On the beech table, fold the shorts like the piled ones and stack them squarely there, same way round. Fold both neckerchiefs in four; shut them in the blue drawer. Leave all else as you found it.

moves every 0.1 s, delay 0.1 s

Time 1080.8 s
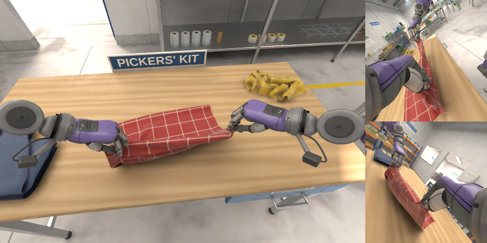C553 R539599322464590525426456551000t515545624i522556627m505544622r488547622e625540251 L456608308516599505405517473000t512459623i521450625m503449626r488453622e381545246 E495552

R498477518e498496510 L497475519501493496500m503515492
R498477518 L497475520501493497500
R498477518501501500500 L497476520501492497500
R498478518 L497476520501492496500
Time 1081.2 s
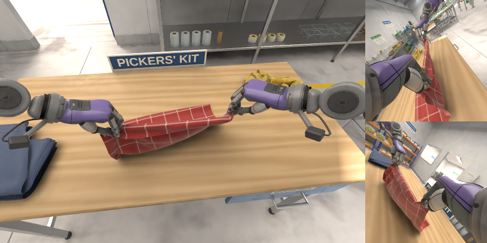C553 R538589330464590524426457551000t515545624i522556627m505544622r488547622e624539255 L455597316520598508409522464000t511458622i521450625m502449626r488453622e381542247 E495552

R499478518501501501500 L498476519501493496500
R499477518501502501500 L498476520502494497500t509465481
R499477518501502501500 L497476519502495497500
R498477518501501502500 L497475519502495497500
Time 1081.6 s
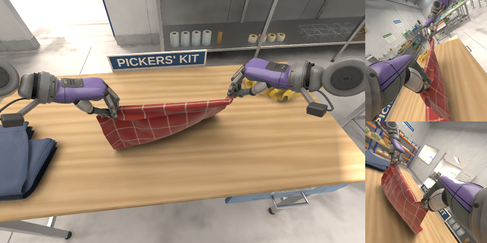C553 R538579338464590526427456553000t515545624i522556627m505544622r488547622e623539259 L454586325524596512415527456000t512458623i521450625m502449626r488453622e381541248 E495552

R498477518501501502500 L497475519502495497500i497524487
R499477518501502501500 L497475520502495498500
R499478519501502501500 L497475520502495498500t508465480e503492509
R499478519 L497476520502494497500
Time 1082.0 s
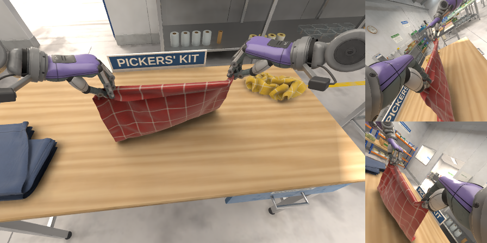C553 R537570345463589528429454554000t515545624i522556627m505544622r488547622e621539263 L453576333527595517419532451000t512458623i522450626m502449627r488453622e382539251 E495552

R499479519501501501500 L497476521502494497500
R498481519501502501500 L498478521502495497500
R498481520501502501500 L498478522502495498500
R499481521501502501500 L498478522502495498500
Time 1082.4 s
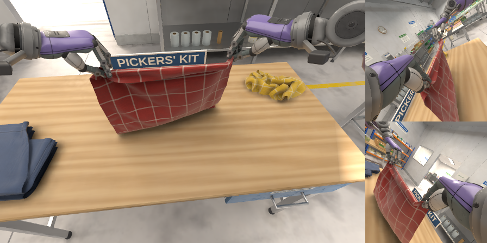C553 R536562354462588530431452555000t515545624i522556627m505544622r488547622e618539269 L452566342530593521424537446000t512458623i522450626m502449627r488453622e383537256 E495552

R499483521502501501500 L497480522502495497500
R498485521502501501500 L497482522502495497500
R498485522501502502500 L497483523502495497500
R498486523501502502500 L497484524502496498500e508494515
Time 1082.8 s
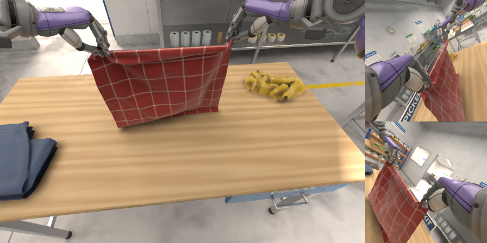C553 R535554363461586532433450555000t515545624i522556627m505544622r488547622e613540276 L451558352532591526430541442000t512458623i522450626m502449627r488453622e386536261 E495552

R498487523502501501500 L498485525502497499500t508465480
R498488524502501501500e488496516 L497485526502497499500
R498488524502501502500 L497487526502497498500
R498489524501502502500 L497487526502498498500
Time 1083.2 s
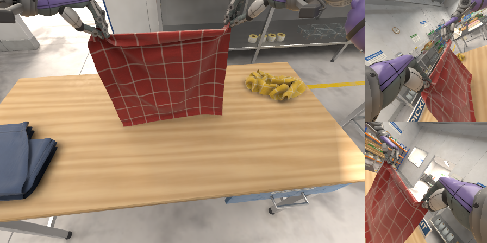C553 R534549373460585534435447555000t515545624i522556627m505544622r488547622e608539283 L450551363533590529433544440000t512458623i522450626m502449627r488453622e390534268 E495552

R498490523501502501500 L497488526502498499500
R499491523502501501500 L497490525502498499500
R499492521502501501500 L498491523502498499500
R499494519501501501500 L498493520501498499500
